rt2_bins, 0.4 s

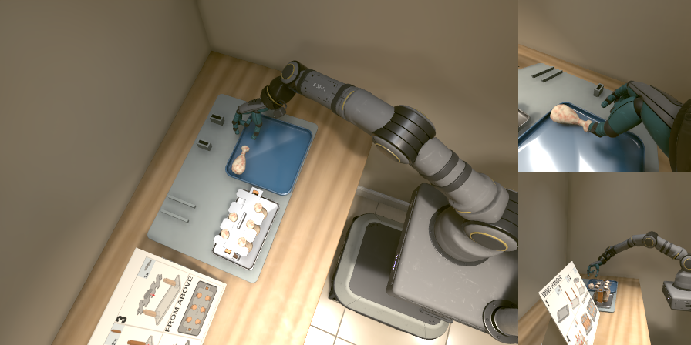R 649 -73 80, 0 56 -83, 100 2 1, 22, tips 13 15 105, 13 64 105, 5 37 62. Base. Camera 381 303 964, 20 -30 -93, -92 -37 -8

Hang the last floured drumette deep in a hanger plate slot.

0 129 133 111 125 129 134 184 128 128 128 128 128 128 128 128 128 128 128 128
